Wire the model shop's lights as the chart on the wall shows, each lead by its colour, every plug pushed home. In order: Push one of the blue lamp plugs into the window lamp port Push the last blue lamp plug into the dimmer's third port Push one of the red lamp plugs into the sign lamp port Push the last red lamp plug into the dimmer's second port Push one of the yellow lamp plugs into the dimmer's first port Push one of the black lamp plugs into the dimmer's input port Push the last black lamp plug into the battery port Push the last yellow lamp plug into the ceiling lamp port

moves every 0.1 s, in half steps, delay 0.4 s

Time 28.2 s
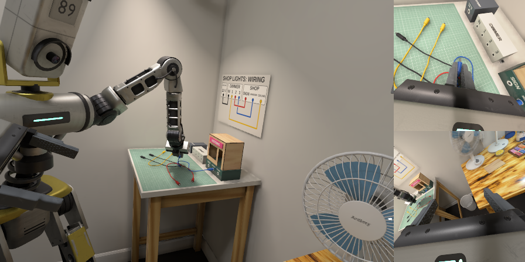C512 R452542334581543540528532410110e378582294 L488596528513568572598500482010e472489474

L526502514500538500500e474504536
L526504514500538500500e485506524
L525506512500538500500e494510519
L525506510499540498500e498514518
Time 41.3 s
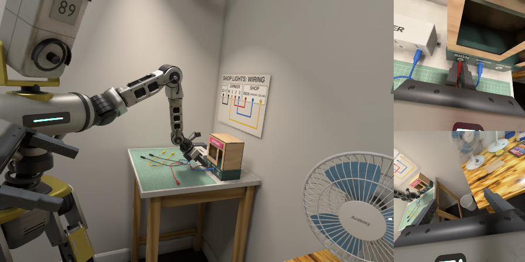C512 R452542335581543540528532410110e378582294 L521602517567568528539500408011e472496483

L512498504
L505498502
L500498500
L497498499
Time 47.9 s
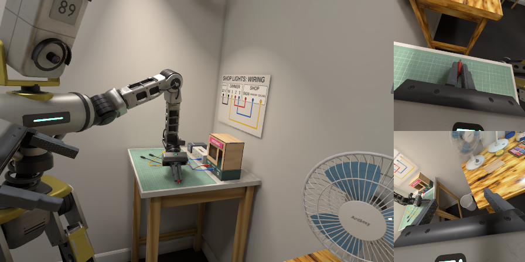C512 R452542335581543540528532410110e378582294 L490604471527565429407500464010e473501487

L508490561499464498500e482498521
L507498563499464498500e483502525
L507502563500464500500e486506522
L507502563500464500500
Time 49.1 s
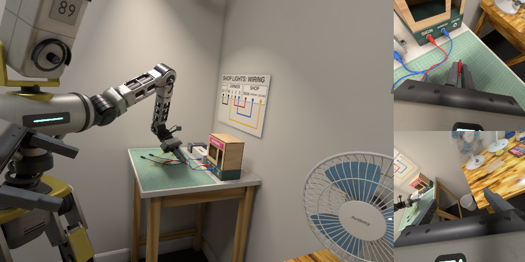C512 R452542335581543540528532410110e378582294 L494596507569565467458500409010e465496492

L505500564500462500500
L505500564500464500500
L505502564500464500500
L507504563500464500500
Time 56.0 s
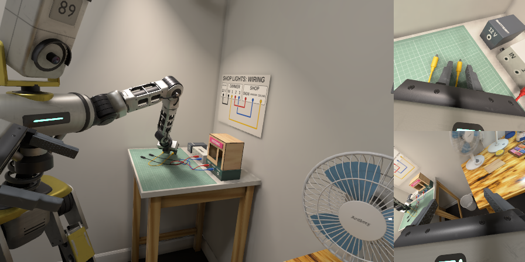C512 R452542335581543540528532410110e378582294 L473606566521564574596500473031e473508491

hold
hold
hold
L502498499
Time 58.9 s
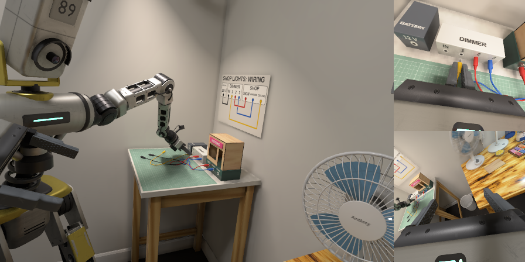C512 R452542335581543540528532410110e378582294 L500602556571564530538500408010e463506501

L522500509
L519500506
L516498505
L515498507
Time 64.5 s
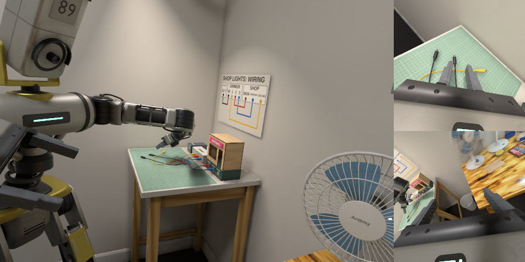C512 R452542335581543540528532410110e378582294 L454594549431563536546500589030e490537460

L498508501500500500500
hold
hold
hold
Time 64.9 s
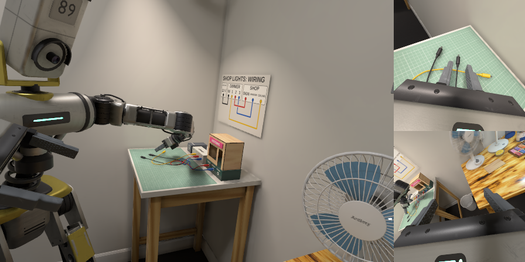C512 R452542335581543540528532410110e378582294 L453598549427562526534500594030e489541466

L491510503500498500500
L479520507500496500500
L470528510500494500500
L468528511500494500500e491510524
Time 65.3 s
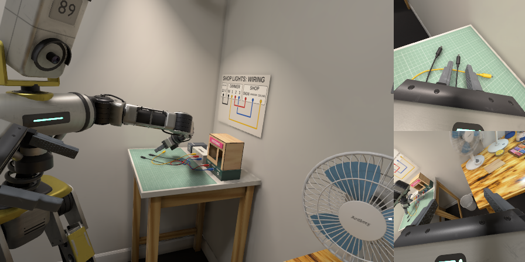C512 R452542335581543540528532410110e378582294 L453599549427562527534500594030e488541467

L473524507
L480516505
L489510504
L492506503
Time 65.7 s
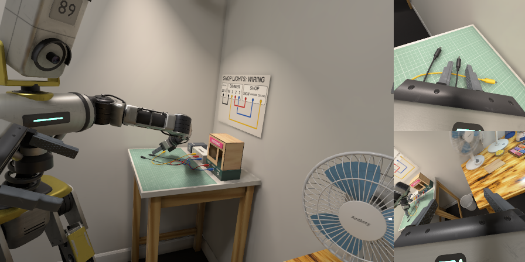C512 R452542335581543540528532410110e378582294 L448603551426562524531500595030e487543469

hold
hold
L500500500500500500470
hold
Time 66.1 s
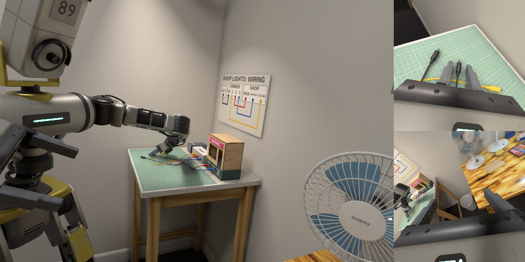C512 R452542335581543540528532410110e378582294 L444606552426562524530500595030e486545472

hold
hold
L502496499
L507484502500504500500
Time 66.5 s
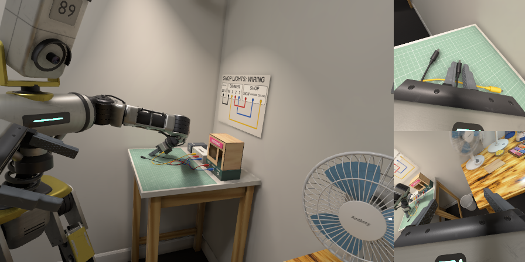C512 R452542335581543540528532410110e378582294 L444606552426562524530500595011e486545472

L514470504500510500500
L517468507500522500500
L519474506500532500500
L519478506500538500500
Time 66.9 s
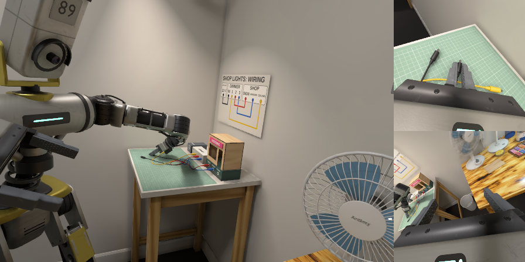C512 R452542335581543540528532410110e378582294 L444606552426562524531500595011e486545472

L521480505500538500500
L523484507501538502500
L526486508503538501500
L528490507500540500500
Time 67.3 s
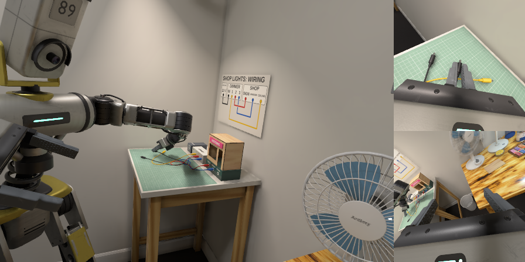C512 R452542335581543540528532410110e378582294 L448600553431563537547500588011e488541467

L528492507500540500500
L528496507500538500500
L528498507500538500500
L528500507500538500500
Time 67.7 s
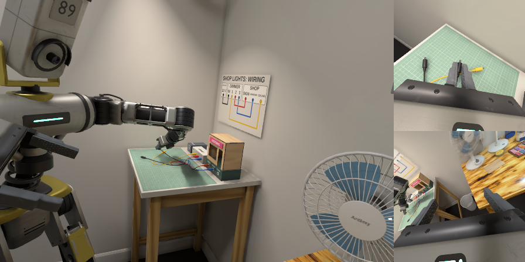C512 R452542335581543540528532410110e378582294 L453596555444562555570500571011e490535459

L528500507500538500500
L530500507499538498500
L530502507499538498500
L530502509500540500500
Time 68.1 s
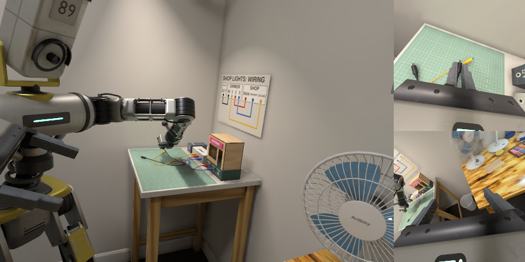C512 R452542335581543540528532410110e378582294 L459596557462562569588500548011e490526457

L530502509500540500500
L530500507500538500500e475462545
L530500507500538500500e475470543
L530502507500538500500e471472546
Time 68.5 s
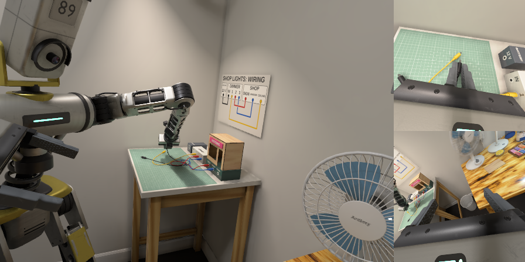C512 R452542335581543540528532410110e378582294 L465596558483563576598500521011e488514463

L529502505499538498500e471478546
L528500507499538498500
L528500507500540500500
L530502507502540499500
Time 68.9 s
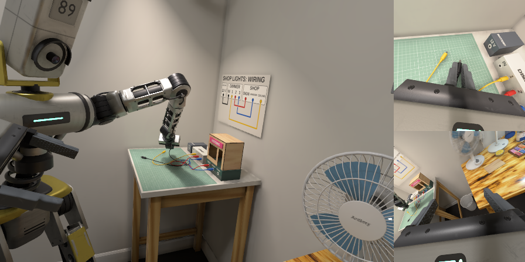C512 R452542334581543540528532410110e378582294 L472596560506563578600501492011e482506473

L529502505500538500500
L529502505500538500500
L527502505500538500500
L528504507500538500500
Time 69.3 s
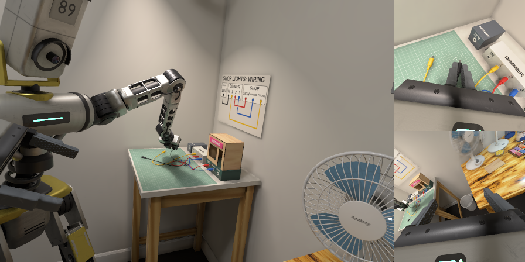C512 R452542335581543540528532410110e378582294 L478596561528563573593500464011e476502482

L528506507499538498500
L527508505499540498500
L527508505500540500500
L525510506500538500500
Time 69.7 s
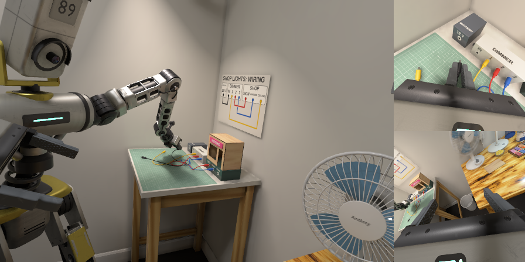C512 R452542335581543540528532410110e378582294 L484597562547563562580500439011e471502490

L523512507500536500500
L521512505500532500500
L516508505500526500500
L514508504500516500500
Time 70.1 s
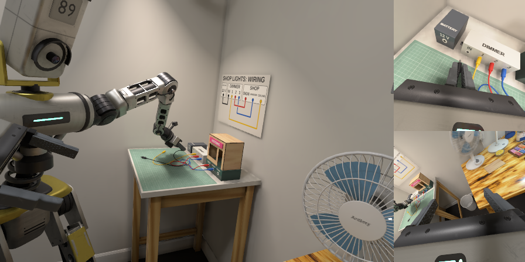C512 R452542335581543540528532410110e378582294 L489598563562562548562500421011e467505497

L515510506
hold
hold
L500500500
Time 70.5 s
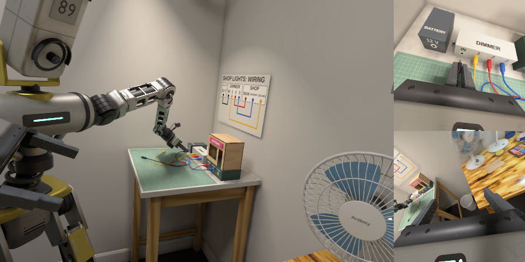C512 R452542335581543540528532410110e378582294 L494600565571563532541500409011e464511502

hold
L503500501
L510500505500502500500
L520498508
L522498507
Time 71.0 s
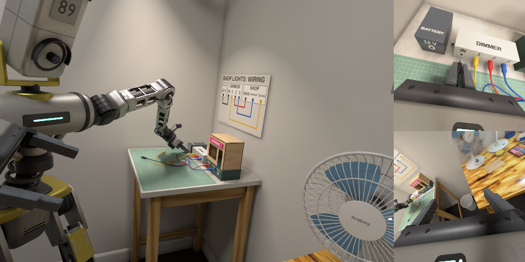C512 R452542335581543540528532410110e378582294 L496602565572563530539500408011e464512503

L517500507
L515500506
L517500507
L520500508
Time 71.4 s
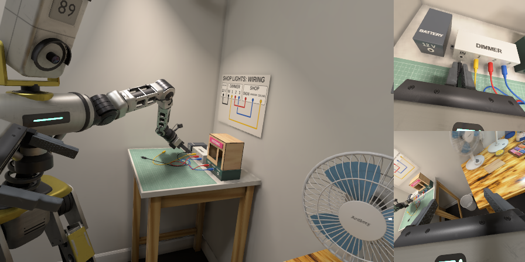C512 R452542334581543540528532410110e378582294 L497602566572563530538500408011e464513503

L520500510
L518500509
hold
L505500502
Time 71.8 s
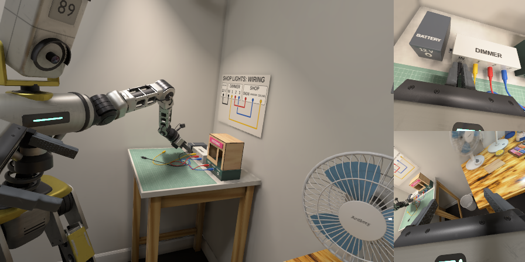C512 R452542334581543540528532410110e378582294 L501602567572563529538500407011e464513503

L500500500
L498500501
hold
hold
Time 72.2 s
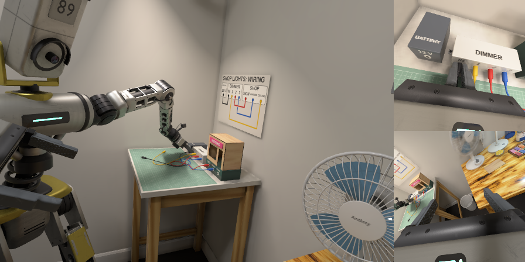C512 R452542334581543540528532410110e378582294 L502602568572564529538500407011e463514504

hold
hold
L497500499
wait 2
L496500499500500500516
hold
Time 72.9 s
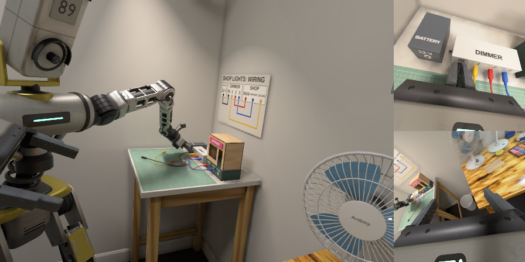C512 R452542335581543540528532410110e378582294 L502602568572563529538500407011e464513504

hold
hold
L497490497500498500504
L485472494500496500500
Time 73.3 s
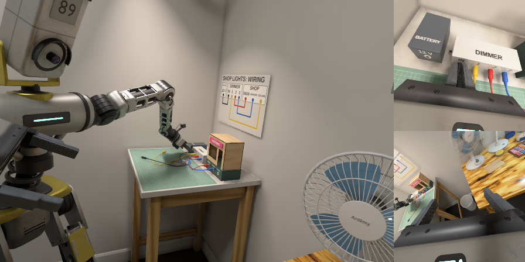C512 R452542335581543540528532410110e378582294 L502602568572562530538500407016e463513504

L480462492500488500500
L478466493500476500500
L478472491500468500500
L475476490500464500500
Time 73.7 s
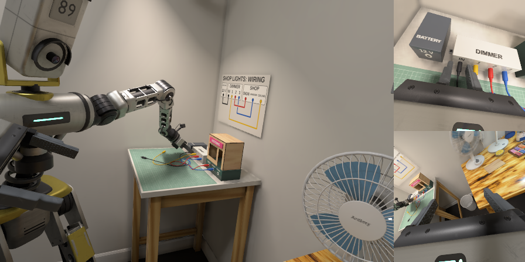C512 R452542335581543540528532410110e378582294 L501601567572562530539500408031e464513503

L475478488500464500500
L472484486500464500500
L469488483500462500500
L468492481500462500500
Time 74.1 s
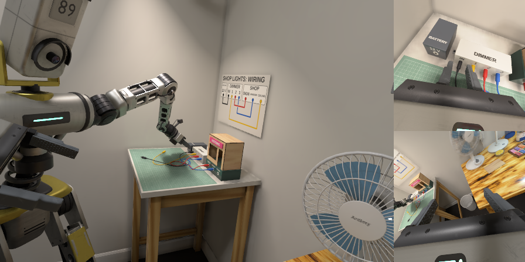C512 R452542335581543540528532410110e378582294 L496594566567562541552500415031e467505497

L466496482502464499500
L468500481502464499500
L468502481500464500500
L468500481500464500500
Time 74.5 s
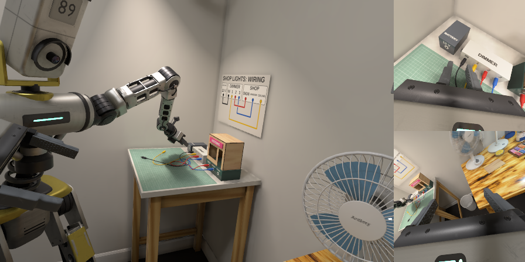C512 R452542335581543540528532410110e378582294 L490590563553562558574500432031e470499488

L466500482500464500500
L468502481501462502500
L468502479501462502500
L468502479500464500500
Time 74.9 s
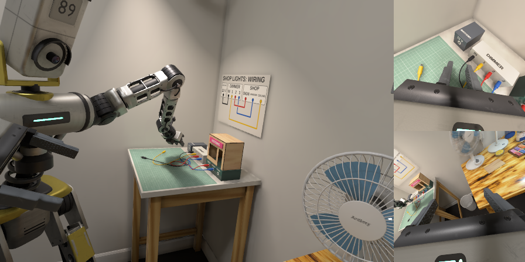C512 R452542335581543540528532410110e378582294 L483590558536561570589500454031e476498479

L466502480500464500500
L466502480500464500500
L468500481500464500500
L468502479500462500500
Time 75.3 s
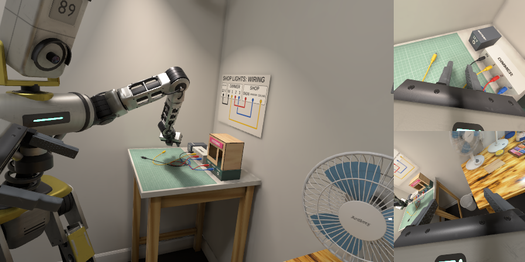C512 R452542335581543540528532410110e378582294 L476590554515561578598500480031e481500468

L468502479501462502500
L468502479501464502500
L468500479500464500500
L468500479500464500500
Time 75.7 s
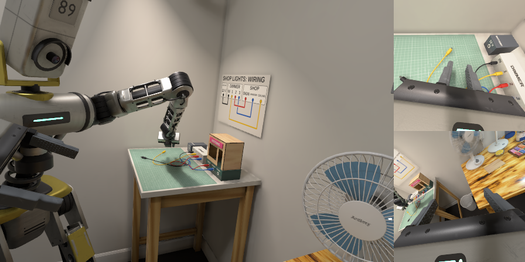C512 R452542335581543540528532410110e378582294 L470590550497561579600500504031e486505457

L468502479500464500500
L468502479501464502500
L468502479501462502500
L469500479500462500500
